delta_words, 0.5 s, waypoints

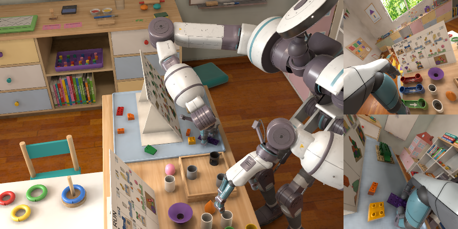R 149 1246 1350, -2 100 -1, 51 1 86, 13, tips 24 34 134, 26 80 135, 9 54 83. L 190 982 807, 0 100 0, 86 0 52, 119, tips 22 14 152, 30 -130 154, 6 -130 154. Camera 1255, -1 63 78, 100 2 0

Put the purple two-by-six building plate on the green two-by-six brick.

R left 3 up 21 away 8 cw 13 close 13t500503499i500497499m500500499 L right 0
